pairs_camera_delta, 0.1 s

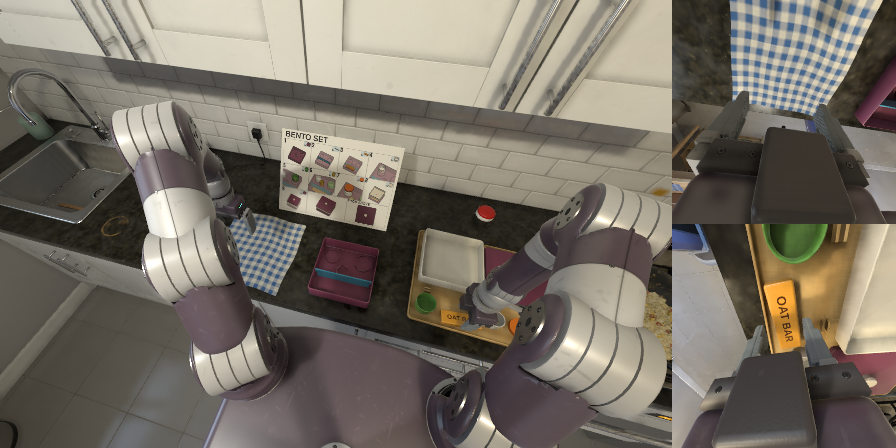R 365 259 760, 1 58 81, 18 -80 57, 51. L -299 4 810, 0 59 81, 97 20 -15, 94. Base. Camera 827, 0 -59 -81

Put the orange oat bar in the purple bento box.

R: position x=+0 y=+0 z=+0 rotation rx=+0.0 ry=+0.1 rz=+0.0 | L: position x=+0 y=+0 z=+0 rotation rx=+0.1 ry=+0.0 rz=+0.0 | base forward=+0 left=+0 turn_left=+0.0
